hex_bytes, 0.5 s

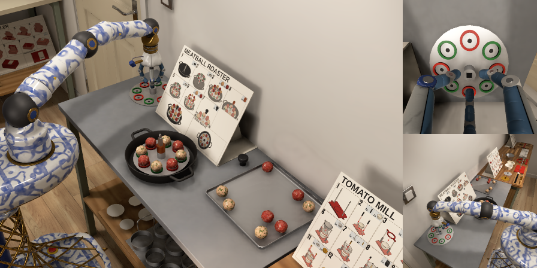R -209 1176 1899, -2 100 0, -11 0 99, 41, tips 0 -28 147, 24 14 147, -25 14 146. Base. Camera 1235, 0 61 79, 100 0 0

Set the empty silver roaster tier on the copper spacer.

7E8806968800800800CBB8008268067DA7F47FC811802800800800800
